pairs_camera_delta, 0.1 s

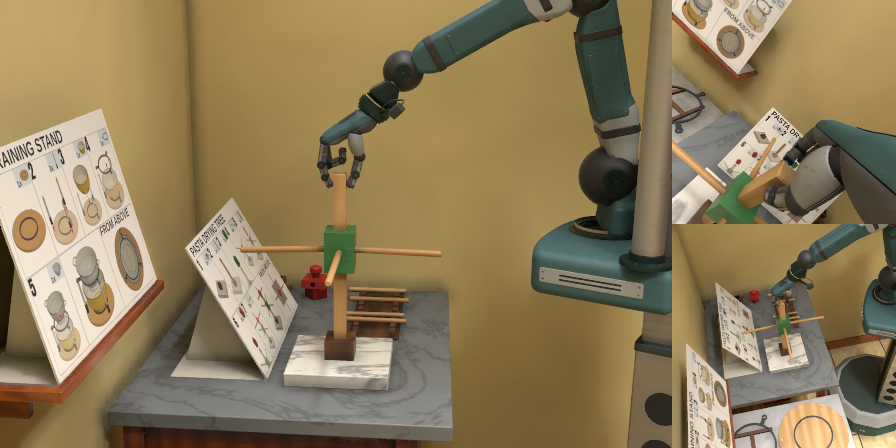R 8 -82 1751, -1 97 25, -100 -3 9, 13, tips 15 28 125, 15 67 125, 7 45 63. Base. Camera 754, 0 -97 -26

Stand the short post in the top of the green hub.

position x=+0 y=+0 z=+0 rotation rx=-0.1 ry=-0.1 rz=+0.0 grip=+8 thumb thumb_x=+0 thumb_y=-6 thumb_z=-1 index index_x=+0 index_y=+5 index_z=-1 middle middle_x=+0 middle_y=-1 middle_z=+6 | base forward=+0 left=+0 turn_left=+0.0
